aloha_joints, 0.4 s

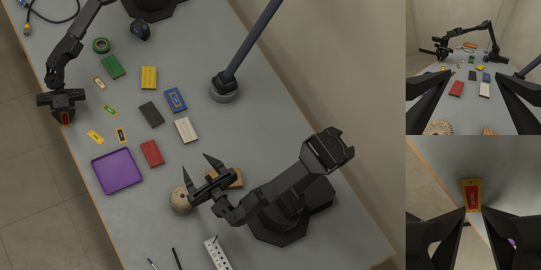R joints 31 43 69 26 50 -58, 535 -103 15, 12 46 -88, -97 24 -1, 23. L joints -3 -16 146 83 84 61, 277 281 209, 6 -98 -16, -98 -9 16, 66. Camera 692 787 1603, -30 -36 -88, -88 46 11
[-0.058, -0.286, 2.544, 1.447, 1.462, 1.057, 1.00, 0.545, 0.753, 1.199, 0.448, 0.871, -1.021, 0.35]

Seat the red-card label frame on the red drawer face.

[-0.058, -0.286, 2.544, 1.447, 1.462, 1.057, 1.00, 0.520, 0.800, 1.109, 0.442, 0.926, -1.000, 0.58]
